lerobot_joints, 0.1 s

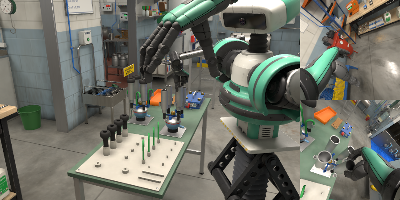R joints 80 125 -92 124 59 -99 122, 145 -607 306, -2 1 -100, -54 -84 0, 35, tips 15 21 124, 24 70 125, 7 72 125, -11 43 56, -22 42 51. L joints 16 114 20 89 112 -87 7, 382 458 669, 0 1 -100, -100 0 0, 96, tips 15 12 123, 21 -106 124, 4 -106 125, -13 -107 122, -28 -104 102. Torso joints 387. Base. Camera 486 902 780, -11 -94 -34, -99 11 -1
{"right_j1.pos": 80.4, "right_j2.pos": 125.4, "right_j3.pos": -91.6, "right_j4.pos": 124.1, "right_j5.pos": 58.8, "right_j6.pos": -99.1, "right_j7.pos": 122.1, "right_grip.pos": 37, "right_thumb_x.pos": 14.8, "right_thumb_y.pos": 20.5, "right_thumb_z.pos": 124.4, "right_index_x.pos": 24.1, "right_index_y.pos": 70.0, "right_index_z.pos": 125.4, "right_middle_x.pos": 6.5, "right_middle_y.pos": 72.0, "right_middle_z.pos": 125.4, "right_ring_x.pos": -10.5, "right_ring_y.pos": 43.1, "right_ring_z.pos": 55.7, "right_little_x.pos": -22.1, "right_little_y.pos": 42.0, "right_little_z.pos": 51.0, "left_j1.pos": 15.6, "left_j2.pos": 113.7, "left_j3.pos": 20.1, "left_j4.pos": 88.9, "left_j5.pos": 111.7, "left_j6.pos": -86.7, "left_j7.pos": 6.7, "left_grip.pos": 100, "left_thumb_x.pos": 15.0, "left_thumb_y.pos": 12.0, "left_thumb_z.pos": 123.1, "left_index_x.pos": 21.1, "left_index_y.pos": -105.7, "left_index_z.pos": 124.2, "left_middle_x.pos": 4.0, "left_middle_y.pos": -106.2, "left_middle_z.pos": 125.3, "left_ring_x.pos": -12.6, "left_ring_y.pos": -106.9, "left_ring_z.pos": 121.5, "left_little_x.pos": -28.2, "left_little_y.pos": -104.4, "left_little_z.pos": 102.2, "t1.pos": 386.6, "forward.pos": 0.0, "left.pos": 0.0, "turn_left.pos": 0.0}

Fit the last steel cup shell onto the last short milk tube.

{"right_j1.pos": 80.1, "right_j2.pos": 125.7, "right_j3.pos": -92.2, "right_j4.pos": 124.7, "right_j5.pos": 58.0, "right_j6.pos": -98.2, "right_j7.pos": 122.5, "right_grip.pos": 22, "right_thumb_x.pos": 16.9, "right_thumb_y.pos": 49.2, "right_thumb_z.pos": 116.2, "right_index_x.pos": 22.1, "right_index_y.pos": 57.4, "right_index_z.pos": 122.2, "right_middle_x.pos": 6.2, "right_middle_y.pos": 56.8, "right_middle_z.pos": 120.3, "right_ring_x.pos": -10.8, "right_ring_y.pos": 43.4, "right_ring_z.pos": 55.4, "right_little_x.pos": -21.6, "right_little_y.pos": 41.9, "right_little_z.pos": 51.1, "left_j1.pos": 15.6, "left_j2.pos": 113.6, "left_j3.pos": 20.0, "left_j4.pos": 88.9, "left_j5.pos": 111.6, "left_j6.pos": -86.7, "left_j7.pos": 6.7, "left_grip.pos": 100, "left_thumb_x.pos": 15.0, "left_thumb_y.pos": 12.0, "left_thumb_z.pos": 123.1, "left_index_x.pos": 21.1, "left_index_y.pos": -105.7, "left_index_z.pos": 124.2, "left_middle_x.pos": 4.0, "left_middle_y.pos": -106.2, "left_middle_z.pos": 125.3, "left_ring_x.pos": -12.6, "left_ring_y.pos": -106.9, "left_ring_z.pos": 121.5, "left_little_x.pos": -28.2, "left_little_y.pos": -104.4, "left_little_z.pos": 102.2, "t1.pos": 386.7, "forward.pos": 0.0, "left.pos": 0.0, "turn_left.pos": 0.0}
